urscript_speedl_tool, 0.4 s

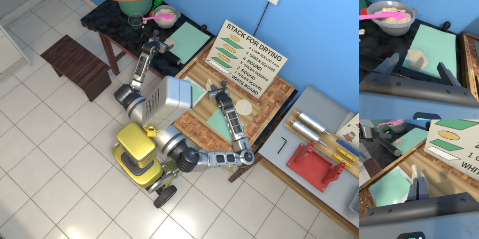R 244 1345 780, -22 55 80, 96 -1 27, 3. L -44 1383 1126, 43 57 70, 85 0 -52, 100. Base. Camera 1471, 3 92 39, 100 -4 0

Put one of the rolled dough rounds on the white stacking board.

speedl(in_tool([0.041, -0.228, 0.051, 0.32, -0.01, -0.23]), a=5) # right
rq_move(255) # right
speedl(in_tool([0.000, 0.000, 0.000, 0.00, 0.00, 0.00]), a=5) # left
rq_move(23) # left
set_base([0.000, 0.000, 0.000])
